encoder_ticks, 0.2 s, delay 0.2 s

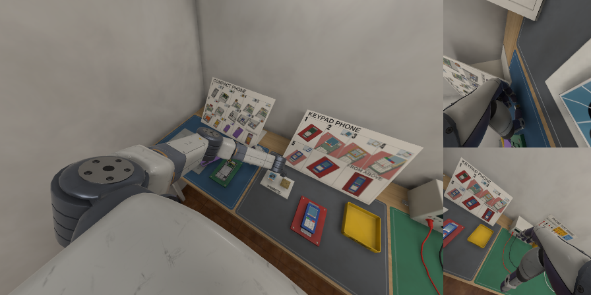R joints -9 77 45 125 -98 94 -155, 405 -425 1266, 0 0 -100, 100 0 0, 96, tips 15 -12 123, 21 106 124, 4 106 125, -13 107 122, -28 104 102. L joints 57 17 -93 63 18 -93 67, 594 234 853, -22 64 -74, -95 -33 0, 7, tips 17 -31 107, 18 -63 107, 7 -43 74, -10 -41 66, -21 -39 60. Torso joints 832. Head 39 50. Camera 110 48 1539, 50 40 -77, 62 -78 0
1942,2924,2563,3470,930,3114,289,96,15,-12,123,21,106,124,4,106,125,-13,107,122,-28,104,102,2691,2238,993,2764,2247,995,2808,7,17,-31,107,18,-63,107,7,-43,74,-10,-41,66,-21,-39,60,832,2487,2617

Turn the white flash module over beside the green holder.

1942,2925,2563,3470,930,3114,289,96,15,-12,123,21,106,124,4,106,125,-13,107,122,-28,104,102,2691,2238,993,2764,2247,995,2808,0,17,-36,107,18,-55,108,7,-44,73,-10,-41,66,-21,-39,59,832,2486,2617
